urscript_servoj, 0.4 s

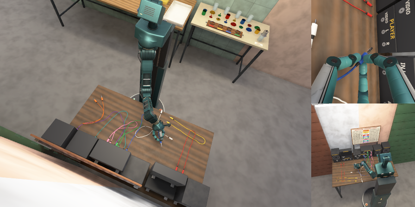R joints -29 13 99 38 -91 41, 476 327 106, 58 50 -64, 81 -45 38, 9, tips 0 -14 152, 8 5 150, -14 8 152. Torso joints 687. Base. Camera 870 305 1374, -47 -10 -88, -39 91 11
servoj([-0.5119, 0.2227, 1.7277, 0.6714, -1.5956, 0.7196])
rq_move(239)
set_thumb([0.000, -0.014, 0.152])
set_index([0.008, 0.005, 0.150])
set_middle([-0.014, 0.008, 0.152])
set_torso([0.687])
set_base([0.000, 0.000, 0.0000])

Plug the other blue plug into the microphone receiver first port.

servoj([-0.4813, 0.2657, 1.6669, 0.7616, -1.7739, 0.4964])
rq_move(255)
set_thumb([0.000, -0.010, 0.150])
set_middle([-0.008, 0.005, 0.149])
set_base([0.000, 0.000, 0.0001])
